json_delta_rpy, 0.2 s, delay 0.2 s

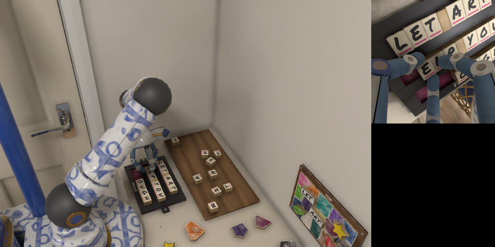R 295 274 38, 12 -42 -90, -73 -65 21, 24, tips 0 -22 146, 14 8 144, -19 11 146. Camera 203 -620 934, 19 76 -62, 97 -25 -1

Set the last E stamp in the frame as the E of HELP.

{"arm": {"grip": 0.22, "thumb": {"thumb_x": 0.0, "thumb_y": -2.0, "thumb_z": 0.3}, "index": {"index_x": 1.9, "index_y": 2.2, "index_z": -0.1}, "middle": {"middle_x": -2.0, "middle_y": 1.5, "middle_z": 0.3}}}
